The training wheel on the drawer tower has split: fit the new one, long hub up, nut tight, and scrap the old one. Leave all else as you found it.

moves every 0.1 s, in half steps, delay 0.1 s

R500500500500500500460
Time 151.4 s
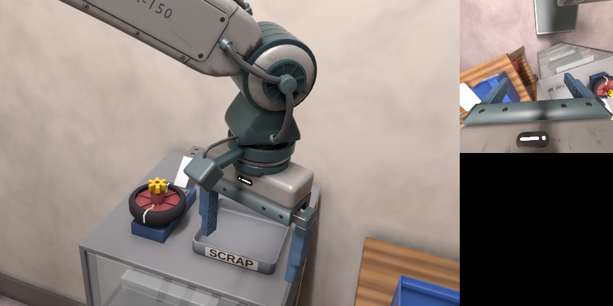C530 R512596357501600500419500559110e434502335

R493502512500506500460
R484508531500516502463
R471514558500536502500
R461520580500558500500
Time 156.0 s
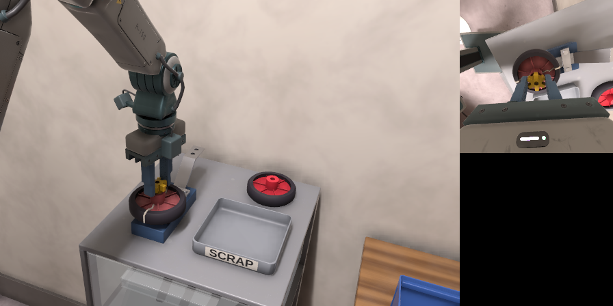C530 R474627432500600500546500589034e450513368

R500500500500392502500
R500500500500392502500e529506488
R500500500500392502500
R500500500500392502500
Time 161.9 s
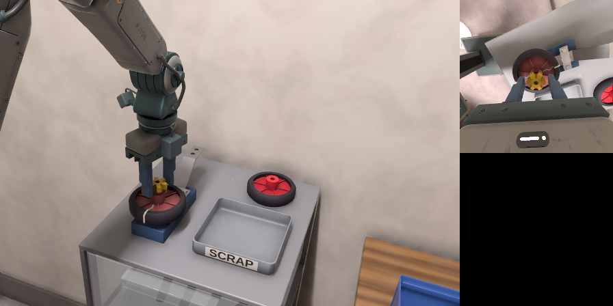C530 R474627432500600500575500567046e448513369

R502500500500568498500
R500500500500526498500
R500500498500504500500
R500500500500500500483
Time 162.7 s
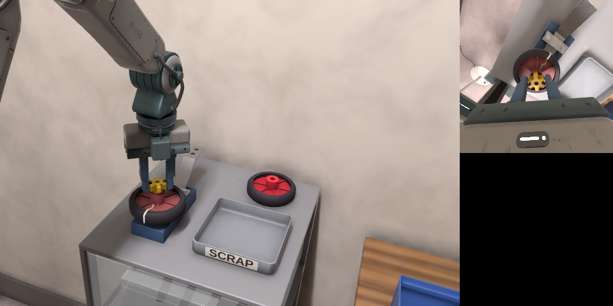C530 R474627432500600500595500531034e446513370

R502500500500460500504
R502500500500418500500
R500500500502396500500e525502487
R500500500502390502500
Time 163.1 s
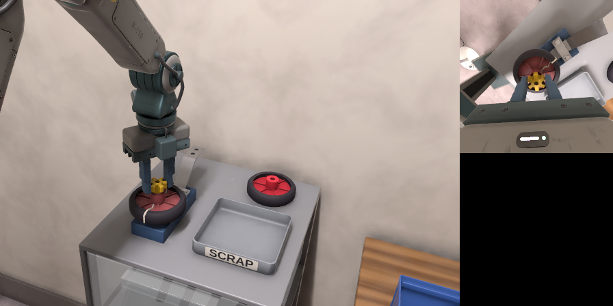C530 R474627432500600500576500566034e447513369

R500500500500390502500
R502500500500390500500
R502500500500392502500
R502500500500392502500
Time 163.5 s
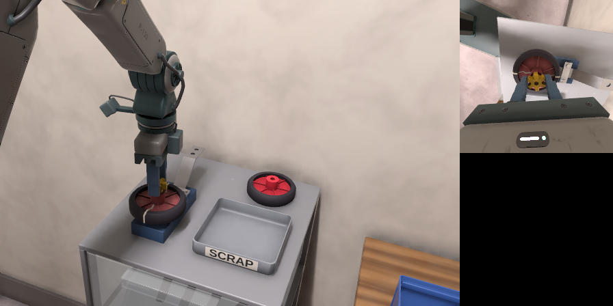C530 R474627432500600500504500600034e452513367

R500500500500390500500
R500500500500390500500
R500500500500392502500e531508486
R500500500500392502500
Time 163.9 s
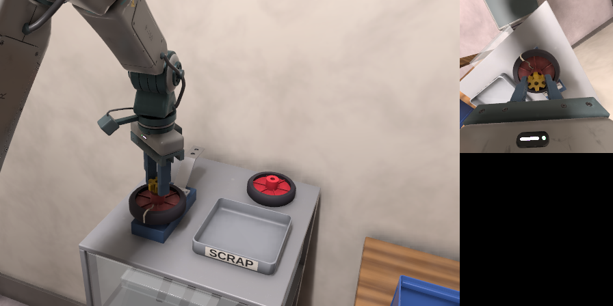C530 R474627432500600500431500572034e456514365

R500500500500392502500
R500500500500390502500
R500500500500390502500
R500500500500392502500e539514486
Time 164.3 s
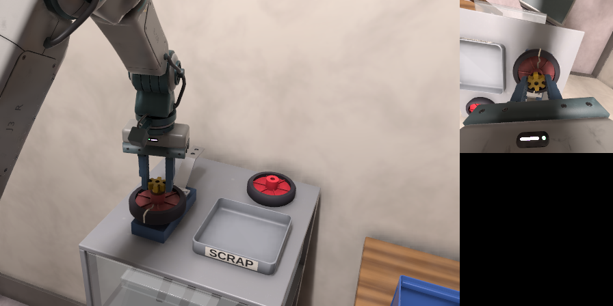C530 R474627431501600500400501500034e463516362

R500500500500392502500
R500500500500392502500
R500500500500390502500
R500500500500390502500e547524483
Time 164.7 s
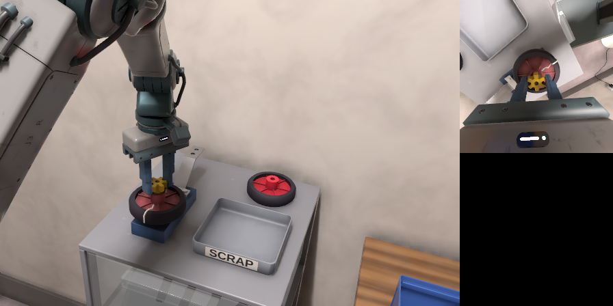C530 R474627431501600500438501422034e472519358

R500500500500392502500
R500500500500392502500
R500500500500392502500
R500500500500392502500
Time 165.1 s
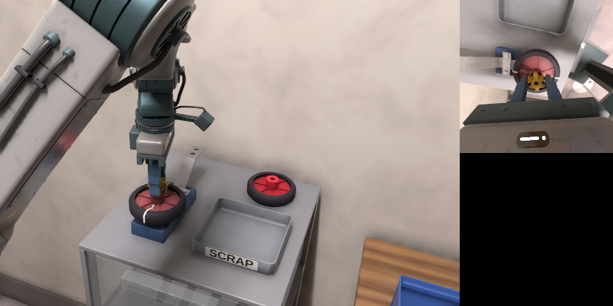C530 R474627431501600500503500400034e479523356

R500500500498390500500e549538489
R500500500500396500500
R500500500500432502500
R500500500500474500500
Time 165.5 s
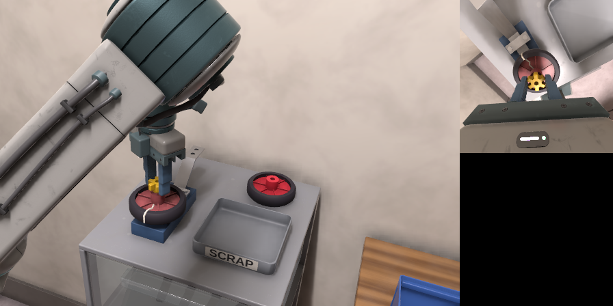C530 R474627431500600500573500432034e490532353

hold
hold
R500500500500500500512
hold
hold
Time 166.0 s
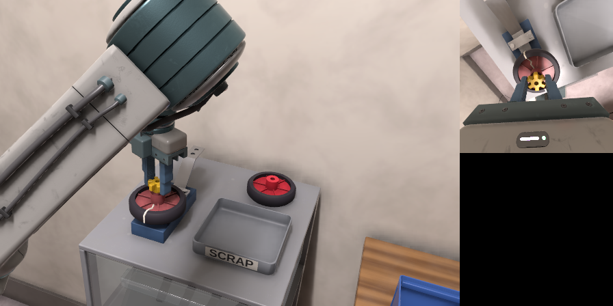C530 R474627431500600500575500434036e490532353

hold
R500500500500520500500
R500500500500562500500
R500498500500596500500
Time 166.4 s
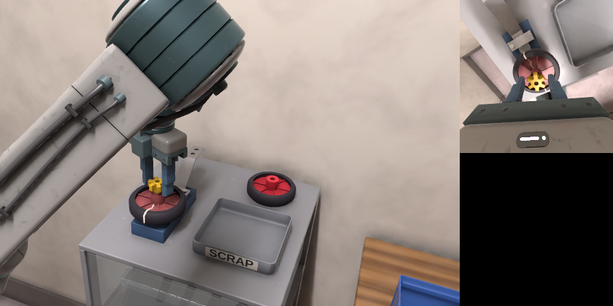C530 R474627431500600500571500430046e489531353

R498498500500608500500
R500500500500608500500e461472512
R500500500500608500500
R500500500498608500500
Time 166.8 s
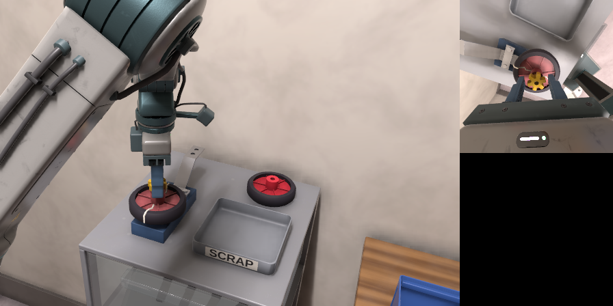C530 R474627432500600500504500400046e481524355

R500498500498608500500
R500500500500608500500
R500500500500610500500
R500500500500610500500e467486512
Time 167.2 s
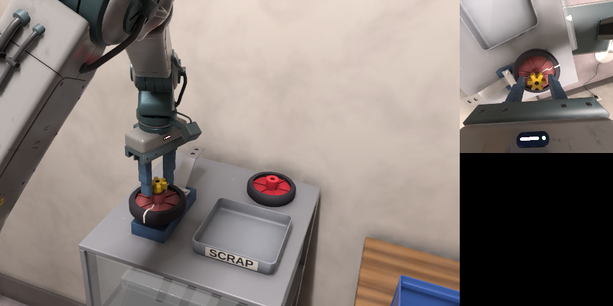C530 R474627432500600500431500427046e471519359

R500498500500608498500
R502500498500608498500
R500500500500608500500
R500500500500608500500
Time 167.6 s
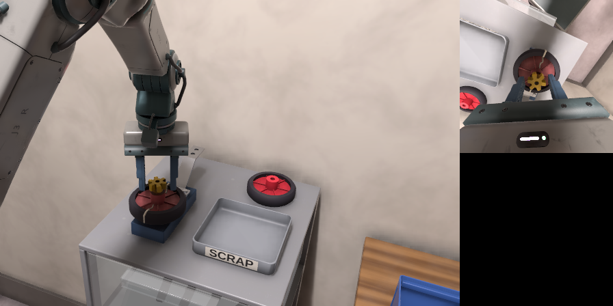C530 R474627431500600500400500500046e464516361

R500500500498608500500
R500498500498608500500e479494511
R500500500500608500500
R502500500500610500500
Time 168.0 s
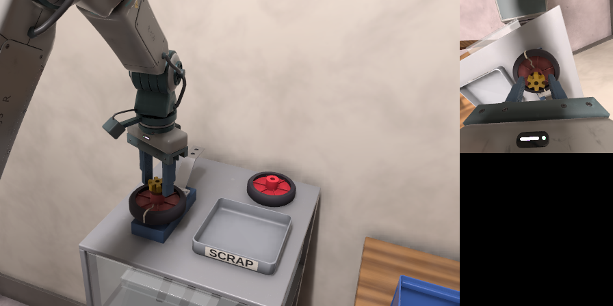C530 R474627432500600500430500572046e458514364

R500500500500610498500
R500498500500608498500
R498500500500608500500
R500500500500608500500e484498507
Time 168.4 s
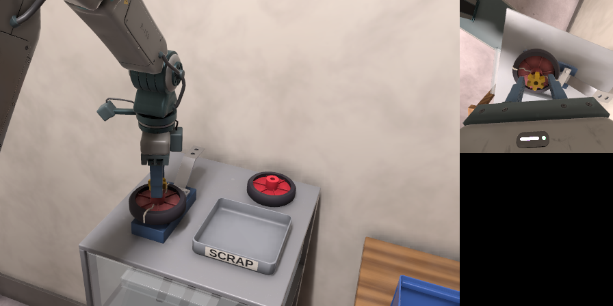C530 R474626432500600500514500599046e451513367

R500500500500608500500
R502500498500608500500
R500500500500610498500
R500500500498590498500
